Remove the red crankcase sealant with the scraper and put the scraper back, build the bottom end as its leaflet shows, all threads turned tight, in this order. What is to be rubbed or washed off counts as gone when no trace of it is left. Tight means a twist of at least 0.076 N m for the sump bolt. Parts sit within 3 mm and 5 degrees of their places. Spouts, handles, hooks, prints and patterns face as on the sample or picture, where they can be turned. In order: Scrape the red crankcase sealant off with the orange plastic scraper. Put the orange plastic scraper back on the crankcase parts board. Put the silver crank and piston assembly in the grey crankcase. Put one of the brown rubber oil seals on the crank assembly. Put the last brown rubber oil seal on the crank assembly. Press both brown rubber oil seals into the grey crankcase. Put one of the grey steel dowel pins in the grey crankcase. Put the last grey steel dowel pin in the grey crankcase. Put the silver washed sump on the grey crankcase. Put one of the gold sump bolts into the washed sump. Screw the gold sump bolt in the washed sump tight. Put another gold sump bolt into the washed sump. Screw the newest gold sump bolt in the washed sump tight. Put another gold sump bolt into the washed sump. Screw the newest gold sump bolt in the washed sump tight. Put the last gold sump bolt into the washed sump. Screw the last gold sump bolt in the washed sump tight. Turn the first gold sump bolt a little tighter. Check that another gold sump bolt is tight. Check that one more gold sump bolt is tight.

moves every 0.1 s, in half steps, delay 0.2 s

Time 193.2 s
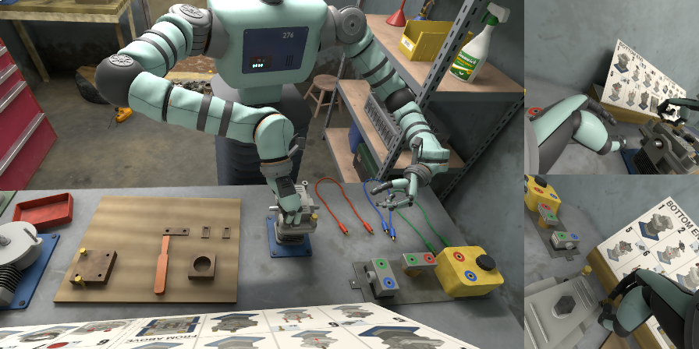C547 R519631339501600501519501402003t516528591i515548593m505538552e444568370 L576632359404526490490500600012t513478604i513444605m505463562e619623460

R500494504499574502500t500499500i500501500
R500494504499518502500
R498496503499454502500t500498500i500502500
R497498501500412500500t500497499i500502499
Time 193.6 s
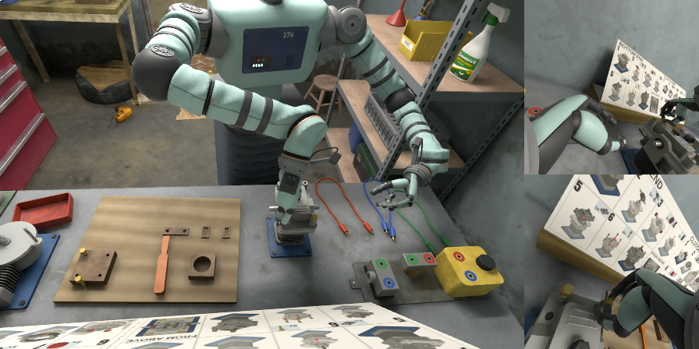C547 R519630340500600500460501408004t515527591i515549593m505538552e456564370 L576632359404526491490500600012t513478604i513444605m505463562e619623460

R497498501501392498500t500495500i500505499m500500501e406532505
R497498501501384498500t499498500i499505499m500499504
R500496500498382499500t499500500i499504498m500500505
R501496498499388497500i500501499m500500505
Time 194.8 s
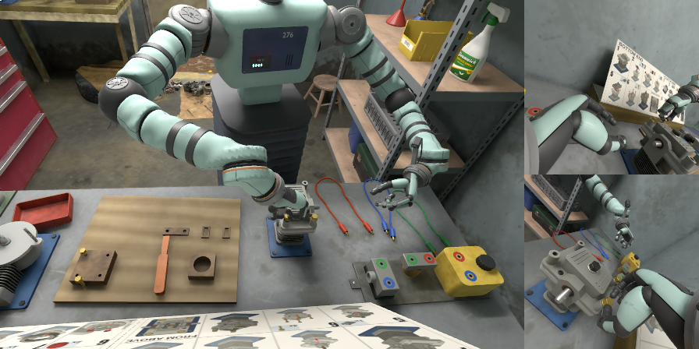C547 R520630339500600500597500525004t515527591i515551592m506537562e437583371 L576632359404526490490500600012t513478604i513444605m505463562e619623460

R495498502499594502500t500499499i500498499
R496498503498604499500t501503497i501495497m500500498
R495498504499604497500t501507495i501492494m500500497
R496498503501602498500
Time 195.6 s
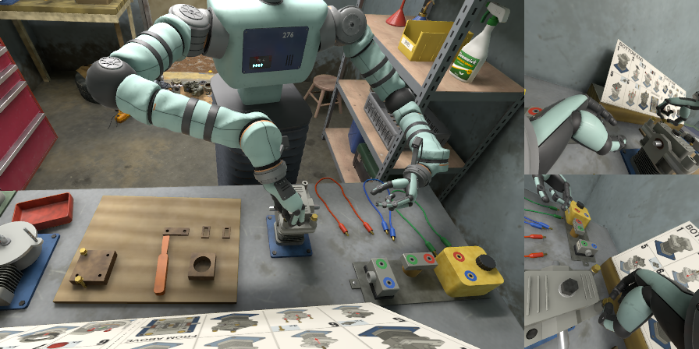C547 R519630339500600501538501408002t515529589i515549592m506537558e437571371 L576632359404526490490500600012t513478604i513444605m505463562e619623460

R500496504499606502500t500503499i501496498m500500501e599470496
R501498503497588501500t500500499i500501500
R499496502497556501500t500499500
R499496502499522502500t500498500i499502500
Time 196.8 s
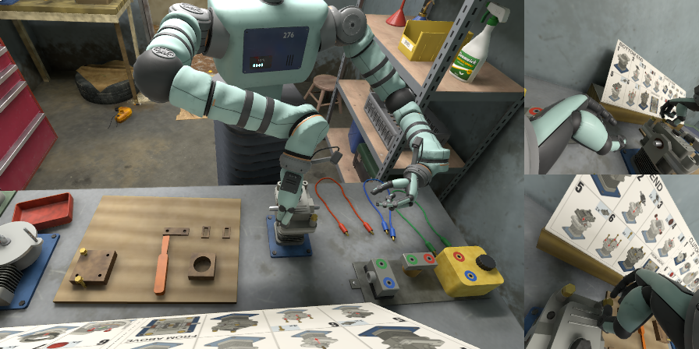C547 R519630340500600501483501402008t514525590i515554591m506537560e448569369 L577632359404526490490500600012t513478604i513444605m505463562e619623460

R498498499499384497500
R500496500501388498500t500499501
R500496500501392498500
R502496501499396497500
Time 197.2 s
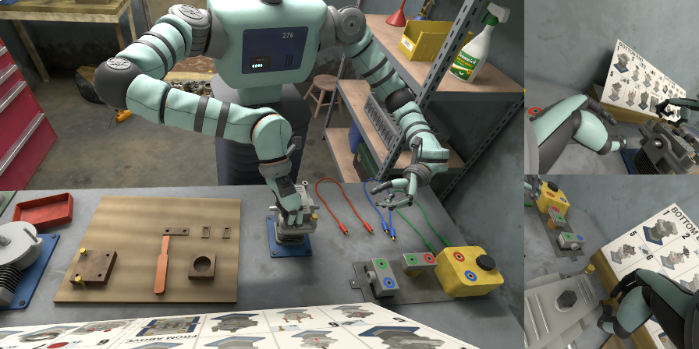C547 R519631340499600501563501423008t514525590i515555591m506537562e432573372 L576632359404526490490500600012t513478604i513444605m505463562e619624460

R503496499499396497500
R502496501501398498500t500505500i500496500
R501496503501406498500i500495500
R501496503501438498500
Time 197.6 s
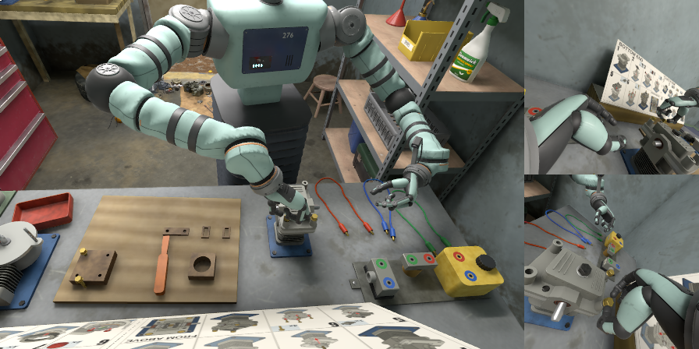C547 R520630339499600500600501500008t514525591i515554591m506537562e433579372 L576632359404526490490500600012t513478604i513444605m505463562e619624460

R501496503501506498500i500495500
R498498503500566500500t500497500i500499500
R495498504499594502500t501501498i501497498m500500499
R495498504498602499500t501506496i501494496m500500497
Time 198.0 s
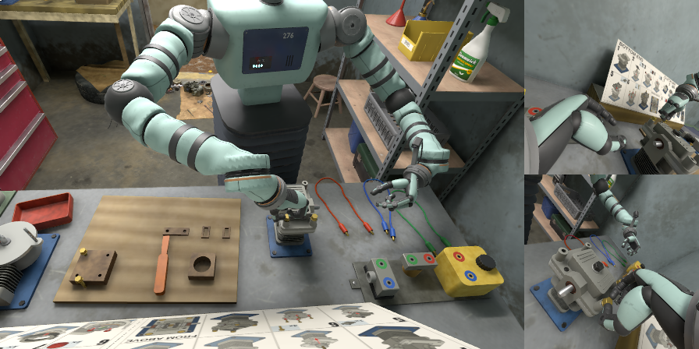C547 R520630339500600500599500511003t514528591i515549592m506537562e433580372 L576632359404526491490500600012t513478604i513444605m505463562e619624460

R496498503498604499500t501508496i502491495
R496496503500604500500m500500497
R498496503500608500500t501508497i502489495m500500497
R498498503498614499500
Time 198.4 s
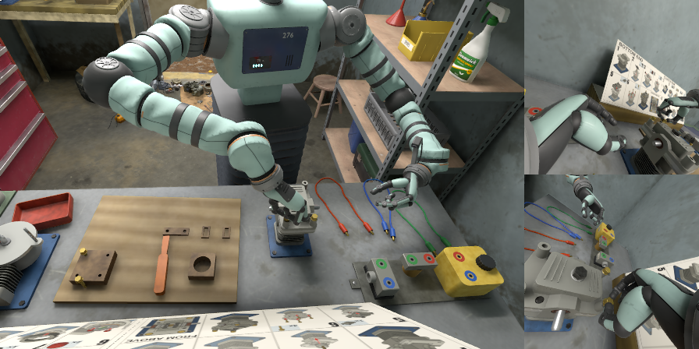C547 R519631339499600501573501432002t515529589i516550591m506537559e431571372 L576632359404526490490500600012t513478604i513444605m505463562e619624460

R500498504497616501500m500500497
R500498504497616501500t500507497i502491495
R500498504497606501500t500503499i501496498m500500499
R500498504499588502500t500499500i500501500m500500502
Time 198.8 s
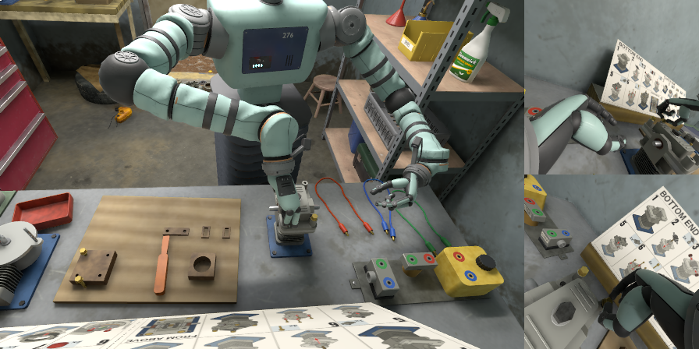C547 R519630340500600501506501400002t515529589i515549592m506537556e447567369 L576632359404526490490500600012t513478604i513444605m505463562e619624460

R499496502499528502500m500500502
R499498502499460502500t500498500i499502500
R497498501500414500500t500497500i499502499e425522499
R496498500500392500500i500503499
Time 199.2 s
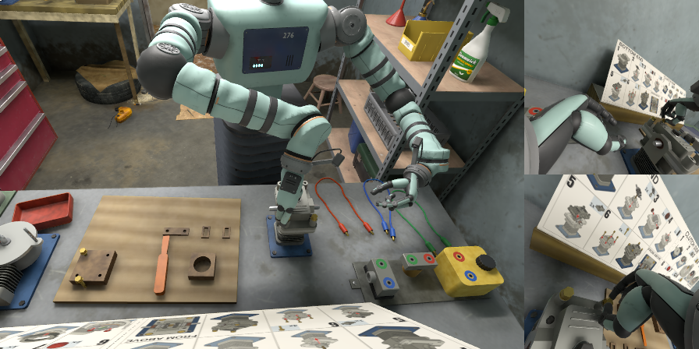C547 R520630340500600500467500406003t515528589i515550592m506537557e453565369 L577632359404526491490500600012t513478604i513444605m505463562e619624460

R497496501500384500500t500499500
R500496500501382498500i500502500m500500502
R500496500499388497500t500500501m500500503
R500496500499394497500m500500504
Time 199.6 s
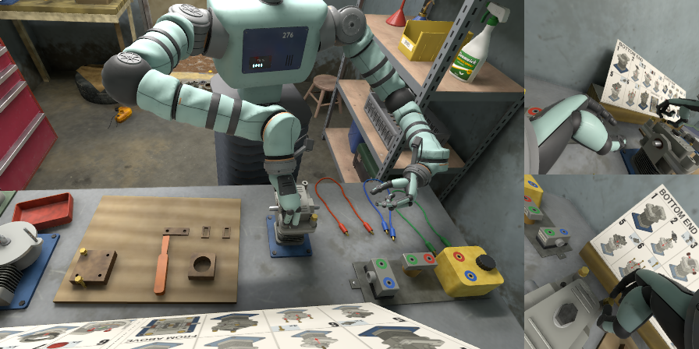C547 R519631340499600501555501417007t515526589i515554591m506537558e434571371 L576632359404526490490500600012t513478604i513444605m505463562e619624460

R501496498499398497500t500499501
R501496498501398498500e510554499
R502496501501400498500t499503500i500497500m500500501
R501498503501406498500t499505500i500496500
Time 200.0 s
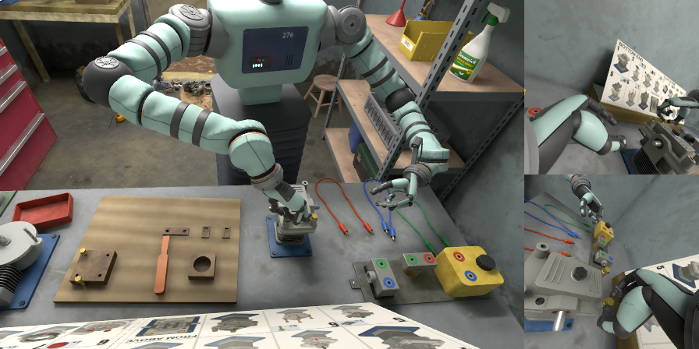C547 R519630339499600500598501480008t515525590i515554591m506537561e431577372 L576632359404526490490500600012t513478604i513444605m505463562e619623460

R503496504499434497500i500495500
R501496503499500497500i500495500
R498498503499560502500t500497500i500495500
R495498504499592502500t500499499i500499499
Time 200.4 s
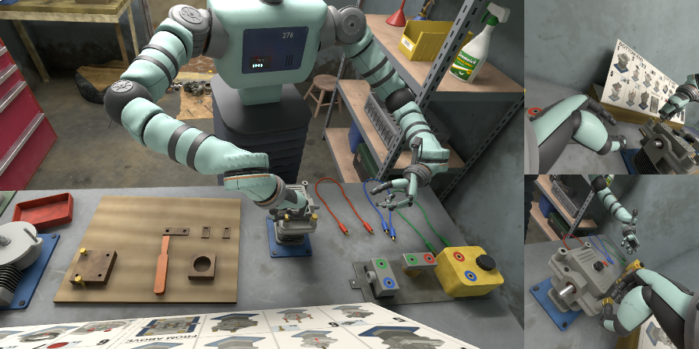C547 R520630339500600500598500519002t514528591i515550592m506537562e436583371 L576632359404526491490500600012t513478604i513444605m505463562e619623460

R496498503500602500500t501503497i501496497m500500499
R496498503501604498500t502508496i502492495m500500497
R496498503498602499500t502509496i502491495
R495498504498608499500i502490495m500500497
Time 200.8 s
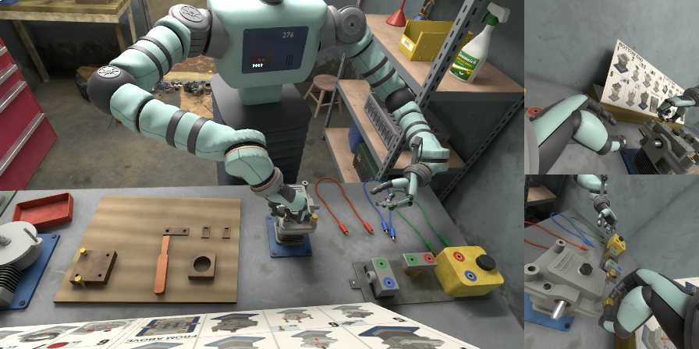C547 R520631339499600501591501458003t514528590i515550591m506537561e430573372 L576632359404526490490500600012t513478604i513444605m505463562e619623460

R497496505498614499500m500500497
R500496504500616500500t500508497
R500496504499616502500t500507497i501491495m500500498
R500496504498608503500t500503499i500496498m499500500e601470495
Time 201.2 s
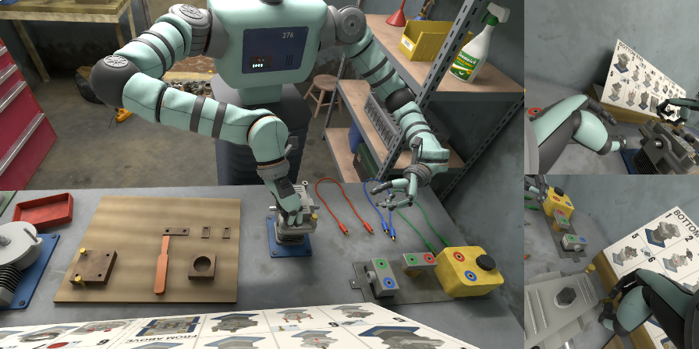C547 R519631339501600501519501402002t516529590i517549592m506537557e441570370 L576632359404526490490500600012t513478604i513444605m505463562e619623460

R501496503496592503500t500500499i499500500m500500501
R501496503497560501500t500499500i499502500
R499496502499526502500t501498500i500503500
Rt500497501i500503500m500500501
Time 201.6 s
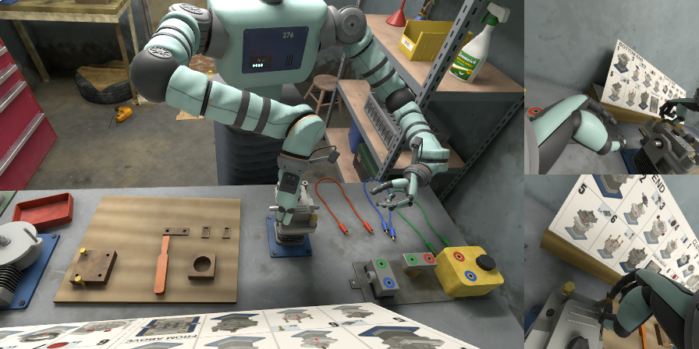C547 R519630340501600500458500409002t515528589i516550592m505537557e458564370 L576632359404526490490500600012t513478604i513444605m505463562e619623460

hold
R496498503500498500500t500498500
R499498502500474500500i500502500m500500502
R499498502500442500500i499501499m500500503
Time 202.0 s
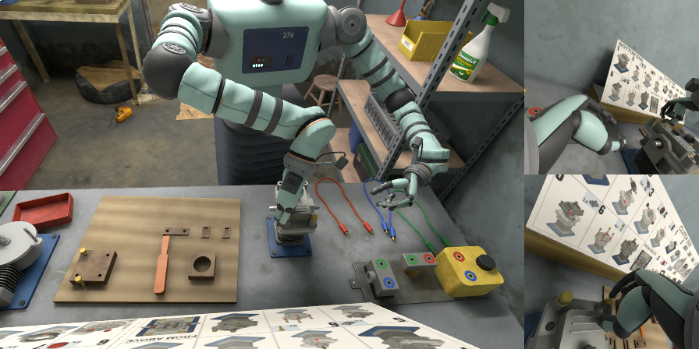C547 R519630340500600500453500412007t515526590i516553592m506537558e459564370 L576632359404526490490500600012t513478604i513444605m505463562e619623460

R496498500501414498500t500500501m500500503
R496498500501394498500t499500501i499500500
R496496500500384500500m500500502e405528511
R498496499499382497500
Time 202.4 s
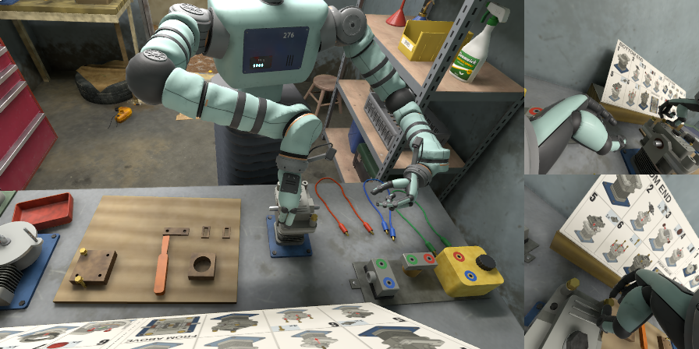C547 R519631340500600501500501400008t515525590i515554591m506537561e443570370 L576632359404526490490500600012t513478604i513444605m505463562e619623460

R500498500499386497500
R500496500501394498500
R503496499501398498500
R503496499501396498500e509552500
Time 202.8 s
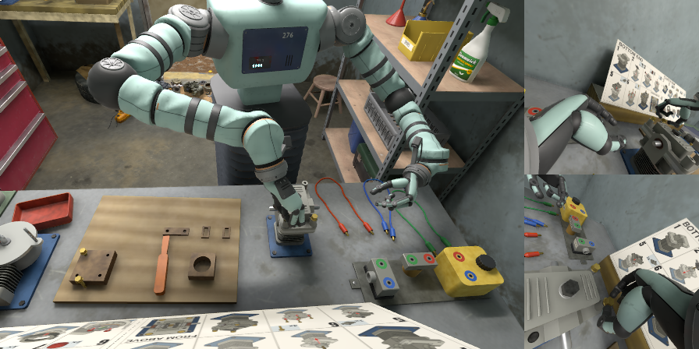C547 R519631340498600500582501443008t514525591i515554592m506537563e430573372 L576632359404526490490500600012t513478604i513444605m505463562e619624460

R502496501501396498500t500503500i500496500
R501498503502404497500t500505500i500495500
R500498504499434497500t500504500i500495500
R500496504498500499500
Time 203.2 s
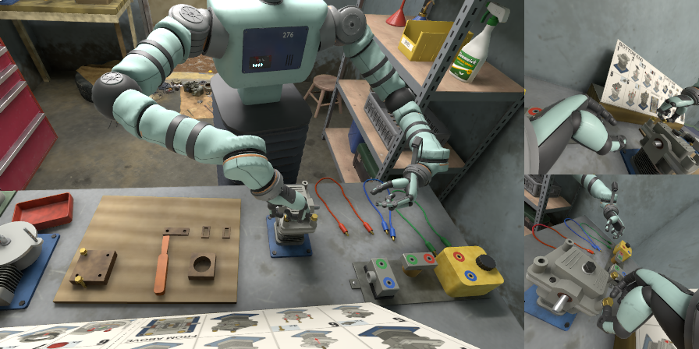C547 R520631339499600500600501507006t514526591i515552592m506537563e436583371 L576632359404526490490500600012t513478604i513444605m505463562e619623460

R498496503500560500500t500499499i500497498
R496496503500590500500t501503497i501495496m500500498
R496498503500602500500t502507496i502491495m500500497
R496498503500606500500t502508496i502491495
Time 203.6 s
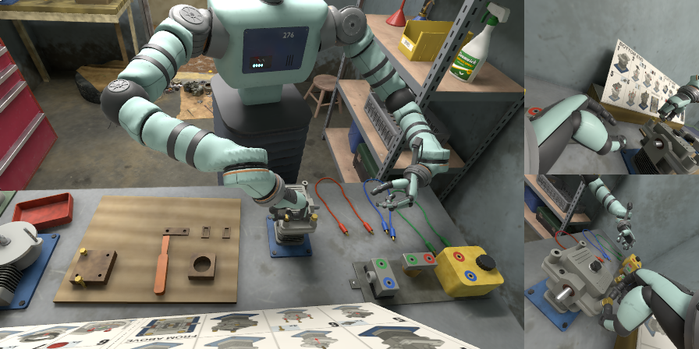C547 R520631339499600500599501486003t514528590i515550592m506537562e431580372 L576632359404526490490500600012t513478604i513444605m505463562e619623460

R497496505498606499500t501508496i502490495m500500497
R497496505498610499500m500500497
R499496506498616499500t500508497
R500496504497618501500m500500497
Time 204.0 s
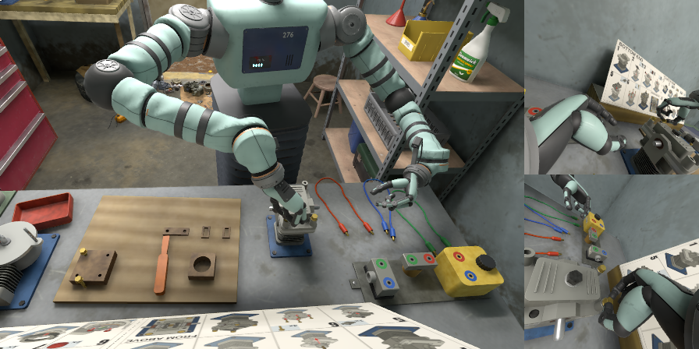C547 R519631339500600501566501425002t515529589i516550591m506537559e433573371 L576632359404526491490500600012t513478604i513444605m505463562e619623460

R500496504499616502500t500507497i501491495
R500496504499606502500t500503498i500496498m500500499e601468495
R500496504497588501500t501500500i500501500m500500502
R499496502497528501500t500499500m500500502
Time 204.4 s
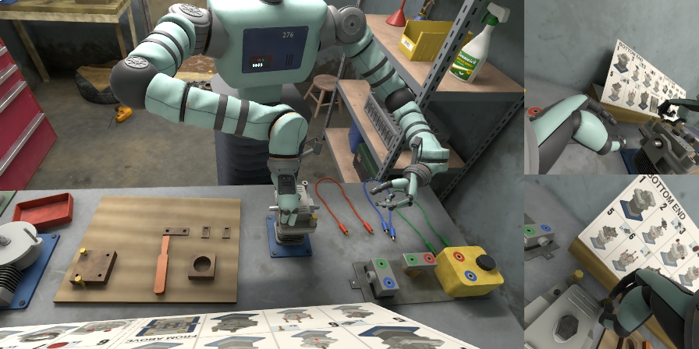C547 R519631340501600501476501403002t515529590i515549592m506537556e452567369 L576632359404526490490500600012t513478604i513444605m505463562e619623460

R499496502499460502500t500498500i500502500
R497498501500414500500t500497500i500503500
R496498500500392500500
R496496500500384500500t500499500
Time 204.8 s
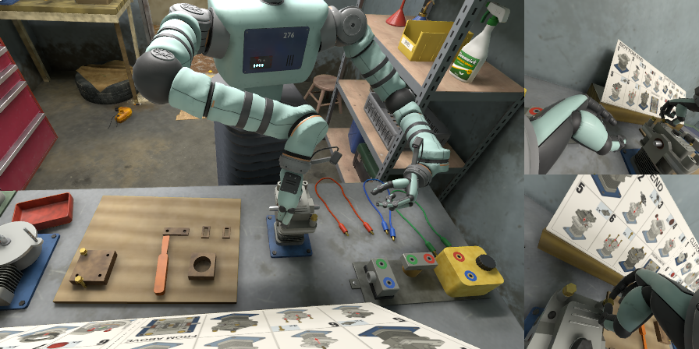C547 R520631340500600501493501400005t515527590i515552592m506537558e448569369 L576632359404526490490500600012t513478604i513444605m505463562e619623460

R500496500500384500500i500502499m500500502
R500498500501386498500t500499501i500501500m500500503
R500498500501390498500m500500504
R501496498499392497500
